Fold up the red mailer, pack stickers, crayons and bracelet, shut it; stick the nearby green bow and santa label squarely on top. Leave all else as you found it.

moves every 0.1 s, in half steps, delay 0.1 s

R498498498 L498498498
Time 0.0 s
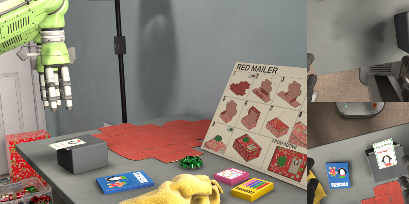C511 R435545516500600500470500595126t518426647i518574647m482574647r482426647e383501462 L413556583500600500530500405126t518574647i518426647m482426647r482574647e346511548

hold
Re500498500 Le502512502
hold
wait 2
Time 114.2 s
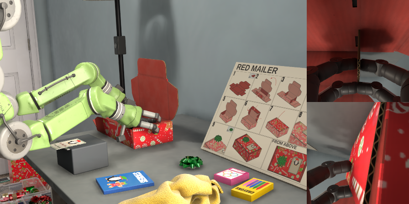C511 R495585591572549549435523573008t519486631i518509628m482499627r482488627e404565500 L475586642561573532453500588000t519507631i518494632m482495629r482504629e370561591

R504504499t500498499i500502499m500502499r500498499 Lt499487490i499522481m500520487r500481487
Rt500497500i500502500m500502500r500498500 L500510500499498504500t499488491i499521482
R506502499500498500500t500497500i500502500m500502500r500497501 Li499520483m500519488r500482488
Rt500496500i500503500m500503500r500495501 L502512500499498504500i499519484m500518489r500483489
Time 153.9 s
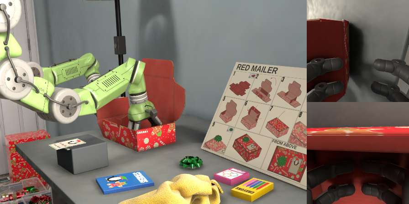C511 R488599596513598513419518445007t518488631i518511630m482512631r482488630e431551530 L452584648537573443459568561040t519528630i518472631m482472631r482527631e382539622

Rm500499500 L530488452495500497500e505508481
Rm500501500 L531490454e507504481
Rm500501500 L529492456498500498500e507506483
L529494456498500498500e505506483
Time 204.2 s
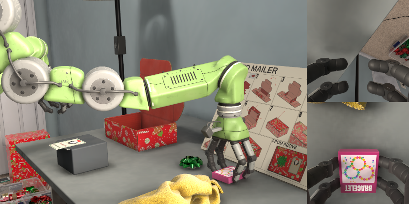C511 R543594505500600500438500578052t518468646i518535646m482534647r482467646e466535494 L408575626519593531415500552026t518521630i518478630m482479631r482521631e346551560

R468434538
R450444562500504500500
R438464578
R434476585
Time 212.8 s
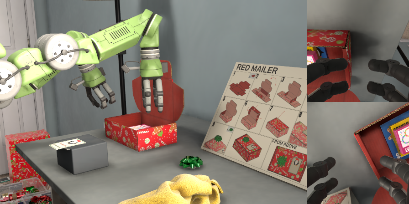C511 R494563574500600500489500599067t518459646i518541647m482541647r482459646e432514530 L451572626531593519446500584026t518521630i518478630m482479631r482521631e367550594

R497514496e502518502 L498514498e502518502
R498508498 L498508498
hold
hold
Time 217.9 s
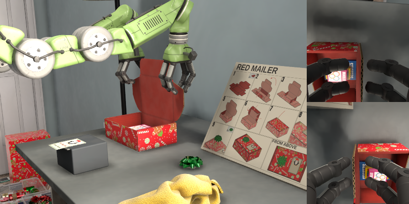C511 R515552586494599513415502447019t518483645i518517645m482517645r482483646e454511539 L479555643510599490584497554021t518519629i518481629m482482630r482518630e407519617

Rt500509497i500487495m500486495r500514495 Lt500500502i500500502m500500502r500500502
Rt500515494i500479491m500479490r500521490 Lt500497501i500503501m500504501r500496501
Rt500512495m500484492 Lt500496501i500503501
Rt500510496i500487494m500485493r500517492 Lt500495500i500504500m500505500r500495500
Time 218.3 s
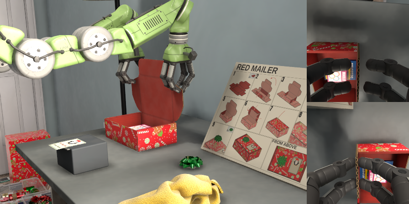C511 R515552586494599513415502447002t518490643i518508642m482507643r482492643e454511539 L479555643510599490584497554018t519518630i518483630m482484630r482516630e407519617

Lt500496500i500505500m500505500r500495500
Lt500496500i500505500m500505500r500495500
Ri500486494r500516492 Lt500497500i500505500m500505500r500495500
Lt500496500i500505500m500505500r500495500
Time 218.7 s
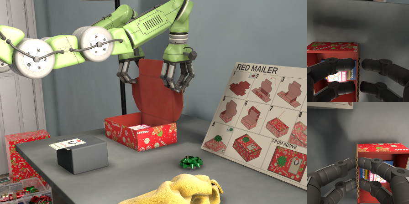C511 R515552586495599513415502447000t518492643i518506642m482507643r482493643e454511539 L479555643510599490584497554008t518512631i518488630m482489631r482511631e407519617

Lt500496500i500505500m500505500r500500499
Lt500496500i500500501m500500499r500501500
Lt500498498i500504497m500505497r500494497
Lt500495495i500510493m500511493r500487493
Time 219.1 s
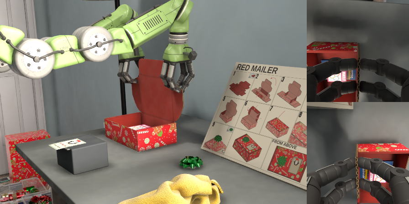C511 R515552586495599513415502447000t518492644i518506643m482507643r482493644e454511539 L479555643510599490584497554000t519508631i518492631m482493631r482509631e407519617

Lt500492493i500516489m500516489r500483489
R493498497500508500500 L495496497500492500500i500514490m500515490r500484490
R489498496500522500500 L493496493500478500500i500514491
R487498494502534500500 L490498492500466498500
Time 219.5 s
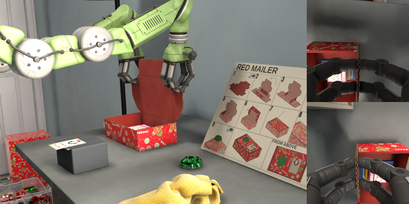C511 R515552586495599513414502448000t518492644i518506643m482507643r482493644e454511539 L479555643510599490583498556000t519508630i518493630m482493630r482508630e406519617

R485498495502538500500 L488498490500462498500
R485500495502538502500 L490498490500460498500
R485500496502538502500 L490498490500462500500
R485500496502540502500 L492498489500462500500
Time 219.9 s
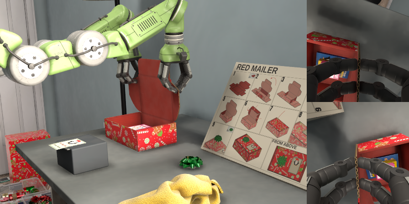C511 R513552585499599515404503472000t518492644i518505643m482507643r482493644e450513537 L477555642513599492566497575000t519508630i518494630m482493630r482507630e403521615

R485500496502540500500 L492498489500460498500
R483500497502538500500 L492498487499460496500
R481500497504538499500 L489500486499462496500
R482500499506538497500 L489500486499462496500
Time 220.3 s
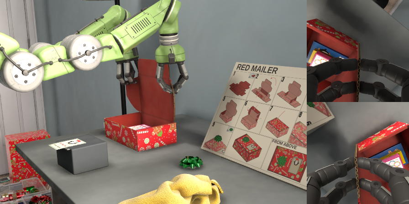C511 R510552585503599516400504499000t518491644i518505643m482507643r482493643e446516536 L476555640516599496543496590000t519508630i518494630m482493630r482507630e400523613

R482500499506538497500 L491500485501462494500
R482502499506538499500 L493500485501462494500
R482502499506538499500 L493500485501460494500
R484502501506538497500 L493500485499462494500
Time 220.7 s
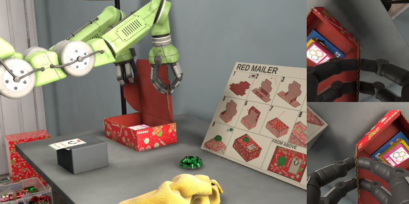C511 R508553584509598518403505523000t518491644i518505643m482507643r482493644e441520534 L474556638520598501521495598000t519508630i518494630m482493630r482507630e397527609

R482502501506538497500 L493500485499462492500
R482502501508538497500 L493502485501462492500
R482504499510536496500 L493502483500462490500
R482504501511536496500 L493502483500464490500
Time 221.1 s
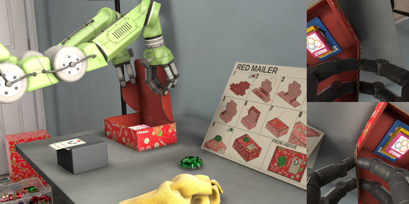C511 R504553585517597518415505552000t518491644i518505643m482507643r482493644e436523532 L473556635524597508489495599000t519508630i518494630m482493631r482507631e393530605

R482504501511538496500 L493502483500464490500
R482504501511536496500 L493504483500464488500
R480506499511536494500e474530492 L493504483500464486500e488512490
R477508498515534491500 L491508481501466484500
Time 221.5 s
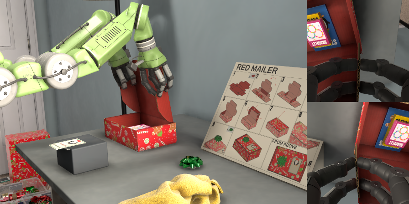C511 R501554585525595520432503573000t518491644i518505643m482507643r482493644e430527530 L472557632529595515463497593000t519508630i518494630m482493631r482508631e389533601

R475512496518532489500 L486510480504468479500
R472518493519524482500 L482514479508474474500
R472522489521516478500 L480520481511484472500
R471528487521508472500 L477524482515492471500
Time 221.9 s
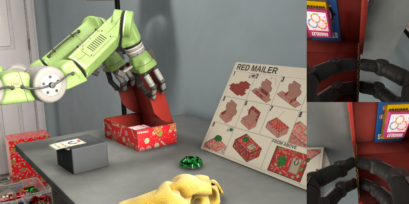C511 R497556584538590524450498586000t518491644i518505643m482507643r482493644e421536526 L470559629538589524443502582000t519508630i518494630m482493631r482508631e382541596

R473532484521502470500 L475528482519498470500
R473536482518498466500 L475532482523502468500
R473538482518498466500 L475534484523502468500
R475540484518498464500 L478536488523502470500
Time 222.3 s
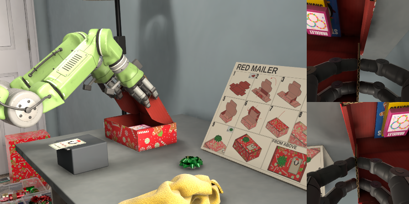C511 R492560582553578533452495588000t518492644i518505643m482507643r482493644e406550515 L466563626552578535441504580000t519508630i518494630m482494630r482508631e365554590

R479542485518496464500 L480538489523504470500
R481544487518496464500 L482540489525504469500
R481544487518496464500 L482540491525502469500
R484534489513498471500 L484532493520502476500
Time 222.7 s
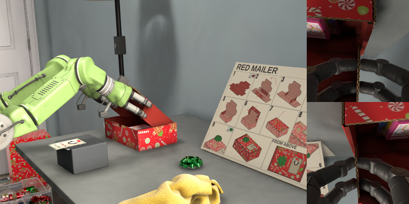C511 R488568579571555544450496586000t518491644i518505643m482507643r482493644e391560501 L462570623570555546443504582000t519508630i518494630m482493630r482508631e347563586

R491520493507498484500 L491518495510502488500
hold
hold
hold
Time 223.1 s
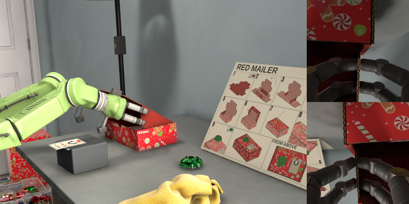C511 R486572577576543548448497585000t518491644i518505643m482507643r482493644e385563495 L461573623576542549445503583000t519508630i518494630m482493630r482508631e339566586

Rt500505497i500494497m500492496r500508496 L498500498500500500500t500496498i500507496m500508496r500492496
R498500500t500501500i500499500m500499500r500501500 Lt500500499i500501500m500501500r500499500
Rt500499500i500501500m500501500r500499500 L500500500t500501500i500499500m500499500r500501500
Rt500499500i500502500m500502500r500499500 L500500500t500501500i500498500m500498500r500502500
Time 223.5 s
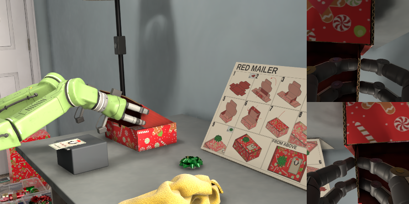C511 R486572577577543548448497585000t518490644i518506643m482508644r482492644e385563494 L460573623576542549445503583000t519509630i518493630m482493631r482508631e338566586

R500500500t500498500i500502500m500502500r500498500 Lt500502500i500497500m500498500r500502500
Ri500503500m500502500 Li500497500m500497500r500503500
Rt500499499i500502500r500498499 Lt500509500i500491500m500491500r500509500
Lt500509500r500508500
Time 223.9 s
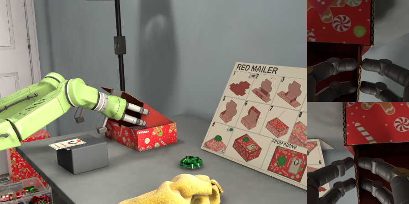C511 R486573577576543548448497585005t518488645i518508643m482510644r482490644e385563494 L461574623576543549445503583006t519512631i518490630m482490631r482511631e338566586

Lt500505500i500493500r500505500
Rr500501500
Rt500501500 Lt500499500
Lt500499500
R493490495 L491492495
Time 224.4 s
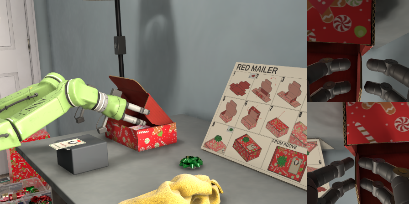C511 R486573577576543548448497585006t518488644i518509643m482510644r482489644e385563494 L461574623576543549445503583020t519519631i518482630m482483631r482518631e339566586

R482478489498500502500 L482478489498500502500
R471466483497500505500 L473466482497500505500
R468464481495500507500 L468464481495500507500
R469462485488496502500t500493501i500508501m500508501r500492501 L470470491485496509500
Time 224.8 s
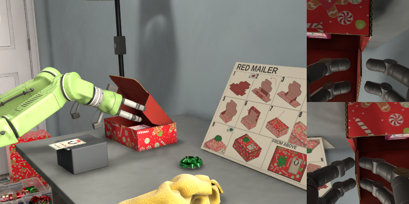C511 R482568575576545548448497585005t518488644i518509643m482510644r482489644e383562493 L457569620575545549445503583020t519518631i518482630m482483631r482518631e337565586

R470458493479488496500t500486502i500516503m500515502r500485502 L477478506465488510500e525488502
R471458497470482491500t500487502i500516503m500514502r500486502 L479484520449482513500e547488502
R471458499466478490500t500491501i500511502m500510501r500490501e509490505 L480484526444480514500e556480506
R471456499466478490500t500496501m500505501r500495501 L480486526442478514500
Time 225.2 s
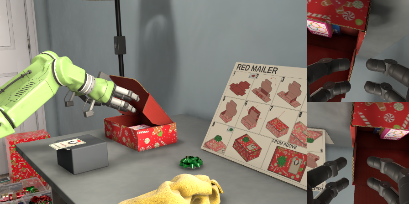C511 R477561573573549547442509581030t518476645i518522645m482522645r482477646e382558491 L452566621569559543438516577020t519518631i518482630m482482631r482518631e340563586

R474456502466478490500i500503501m500503501 L480488526442478514500
R477458508466478490500 L482488525444478514500
R480460512467478487500 L484492527444480514500
R485462517469478487500 L489494528444480514500
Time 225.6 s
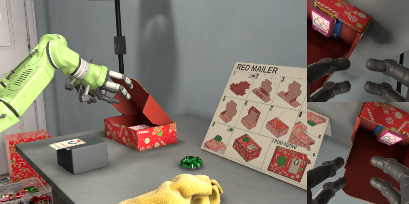C511 R471552574570555545432533565039t518472646i518527647m482527646r482473647e385556494 L448564626557579523426538555020t519518631i518482630m482482631r482518631e351556589

R487462520469476485500 L493498530443478512500
R490462524471476485500 L499500529443478512500
R492464526471476485500 L503504530444480514500
R493464528471476485500 L505506532444480514500
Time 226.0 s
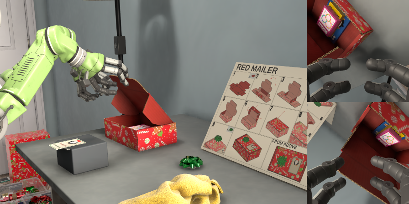C511 R469544579568558544427555541039t518472646i518528647m482527647r482473647e390554500 L446564632547588493415548521020t519518631i518482630m482482631r482518631e359547597

R491462528471476487500 L509510531443480512500
R491464528471476487500 L511512530443480512500
R493466528469476485500 L511514530445480512500
R491472530471476485500 L511516530445478512500
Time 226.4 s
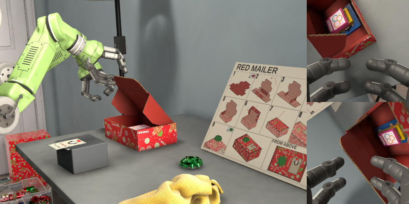C511 R467537585567560543429568515039t518472646i518528647m482527647r482473647e395550507 L449566638542583464409541490020t519518631i518482630m482482631r482518631e367537609

R492476534471476485500 L511516530445478512500
R493484540471476487500 L511516529445478512500
R493492544473476486500 L513516528445478512500
R492500546474476488500 L513516528445478512500e527494564
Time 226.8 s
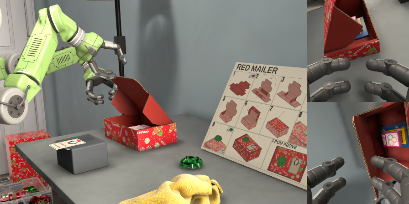C511 R466533591566562542435575491039t518472646i518528647m482527647r482473647e398547516 L451569643542570442410526465020t519518631i518482630m482482631r482518631e373530621

R492502546474476488500e510488535 L511516530445478512500
R494500536480480489500 L508512523457482510500
L504502510478490504500
hold
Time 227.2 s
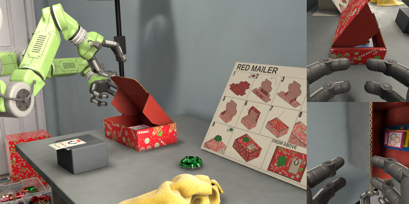C511 R465533601565564541445576467039t518472646i518528647m482527647r482473647e400544523 L454571649547548426415501447020t519518631i518482630m482482631r482518631e378527634

L499498494502500500500
hold
hold
R500500500
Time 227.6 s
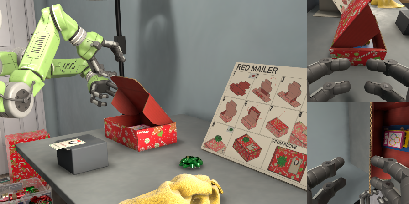C511 R465533601565564541446577466039t518472646i518528647m482527647r482473647e400544523 L454572649547547425416500446020t519518631i518482630m482482631r482518631e378527635

Lm500499500r500501500
R500500498500500500500 Lt500511506i500490507m500489506r500511506
R499498496 Lt500538512i500462514m500462513r500538513
Lt500561506i500433506m500433506r500567506
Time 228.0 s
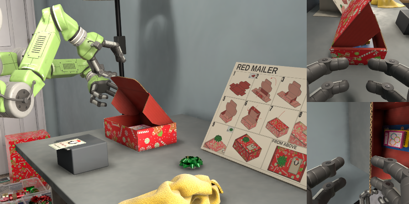C511 R465533601565564541446577466039t518472646i518528647m482527647r482473647e400544523 L454572649547547425416500446032t519525635i518476635m482476635r482524635e378527635

Lt500567489i500431491m500431491r500569491
Lt500545485m500455486r500545486
Lt500521488i500478487m500478487r500522487
hold
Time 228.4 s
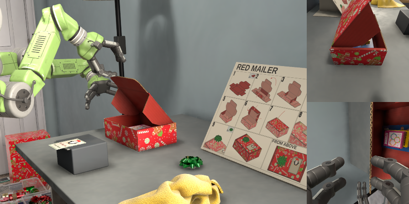C511 R465533601565564541446577466039t518472646i518528647m482527647r482473647e400544523 L454572649547547425416500446126t519598630i518403633m482403633r482597633e378527635

Lm500496497
R495502497502500498500 L501504492498500498500
R484518489508500488500 L513532471491500493500
R472532480514498477500 L528564449481498487500t500501500
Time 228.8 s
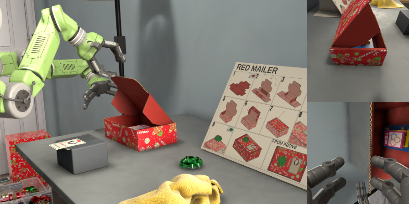C511 R464534601565563542447578466039t518472646i518528647m482527647r482473647e400544523 L454573648548545425416500446126t519600627i518400630m482398629r482601629e378528635

R478534481514498477500 L533574435477498486500
R494530491509500484500 L533564435480498487500
R509528503 L533546444486498490500
R514526510 L530528452491498493500
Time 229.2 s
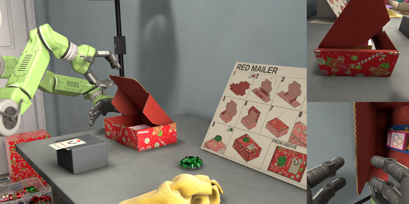C511 R461540599573550547458586473039t518473646i518528647m482527647r482473647e394553512 L461587636551529419416499446126t519601627i518400630m482398629r482601629e382536633

R518524511 L527516457495498495500
R516522509 L523512457495500497500
R509512505 L513508471498500498500
R502504500
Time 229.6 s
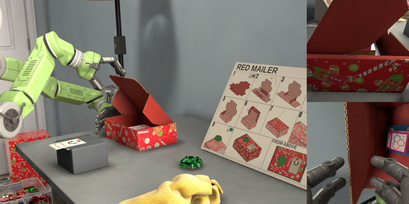C511 R465545602573550546458586473039t518473646i518528647m482527647r482473647e395555512 L467590627552524418416500446126t519601627i518400630m482398629r482601629e385540630

hold
Lt500497502i500503502m500503502r500497502
L500498498t500491507i500510506m500510506r500490506
Lt500488509i500513508m500513508r500487508e490524492
